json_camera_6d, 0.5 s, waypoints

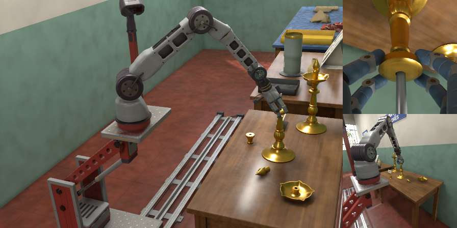R 542 -14 2010, 55 73 40, -13 -40 91, 37, tips 20 -26 146, 18 27 146, -18 27 147, -18 -26 146. Base. Camera 1844, -7 -91 -41
{"arm": {"position": [0.542, -0.014, 2.010], "rotation": [-0.825, 0.552, 0.119, -0.135, -0.397, 0.908], "gripper": 0.037, "thumb": [0.020, -0.026, 0.146], "index": [0.018, 0.027, 0.146], "middle": [-0.018, 0.027, 0.147], "ring": [-0.018, -0.026, 0.146]}, "base": [0.000, 0.000, 0.000]}

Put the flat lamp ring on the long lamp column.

{"arm": {"position": [0.542, 0.003, 2.018], "rotation": [-0.824, 0.553, 0.119, -0.135, -0.396, 0.908], "gripper": 0.018, "thumb": [0.018, -0.019, 0.144], "index": [0.019, 0.016, 0.143], "middle": [-0.017, 0.013, 0.143], "ring": [-0.017, -0.012, 0.142]}, "base": [0.000, 0.000, 0.000]}
